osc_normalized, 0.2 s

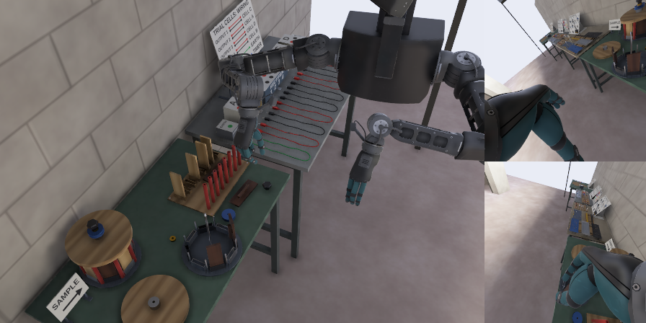R 534 -328 445, -11 34 -94, 92 -32 -22, 13, tips 15 27 125, 15 66 126, 6 43 74, -10 40 66. L 475 -12 331, -6 2 -100, -98 20 6, 96, tips 15 12 123, 21 -106 124, 4 -106 125, -13 -107 122. Base. Camera 1478 12 1434, -65 -27 -71, -33 94 -6

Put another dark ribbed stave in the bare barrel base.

[0.000, 0.000, 0.000, 0.000, 0.000, 0.000, 0.73, 0.000, 0.000, 0.000, 0.000, 0.000, 0.000, 0.000, 0.000, 0.000, 0.000, 0.000, 0.000, 0.000, 0.000, 0.000, 0.000, 0.000, 0.000, -1.00, 0.000, 0.000, 0.000, 0.000, 0.000, 0.000, 0.000, 0.000, 0.000, 0.000, 0.000, 0.000, 0.000, 0.000, -0.062]
